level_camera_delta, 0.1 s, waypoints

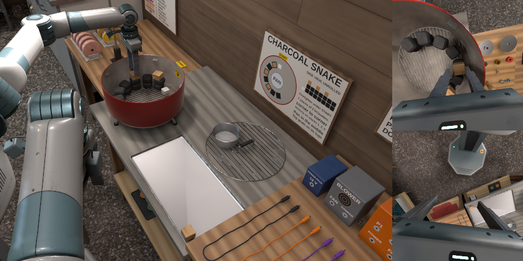R -200 592 372, 0 100 0, -1 0 100, 128. L -256 849 1266, 0 100 0, -50 0 87, 48. Base. Camera 1034, 2 70 72, 100 -3 0

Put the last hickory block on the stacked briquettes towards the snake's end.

R500500500500500500500 L519442444499500500500 B500500500
